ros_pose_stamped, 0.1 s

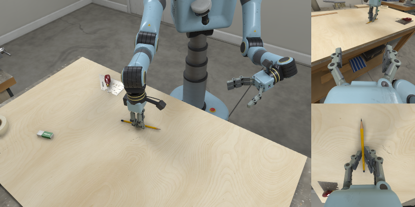R 655 -415 20, 0 0 -100, 88 -47 0, 6. L 629 -28 74, 24 -93 -27, -97 -25 0, 104. Camera 1296 -417 738, -72 7 -69, 15 99 -5
right_pose: {position: {x: 0.6546, y: -0.4152, z: 0.0202}, orientation: {x: -0.856, y: -0.516, z: 0.000, w: 0.001}}
right_gripper: {position: 0.0065}
left_pose: {position: {x: 0.6291, y: -0.0284, z: 0.0742}, orientation: {x: 0.631, y: -0.487, z: 0.478, w: 0.369}}
left_gripper: {position: 0.1040}

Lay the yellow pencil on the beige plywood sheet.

right_pose: {position: {x: 0.6528, y: -0.4142, z: 0.0152}, orientation: {x: -0.856, y: -0.517, z: 0.003, w: 0.006}}
right_gripper: {position: 0.0000}
left_pose: {position: {x: 0.6294, y: -0.0285, z: 0.0741}, orientation: {x: 0.631, y: -0.487, z: 0.478, w: 0.370}}
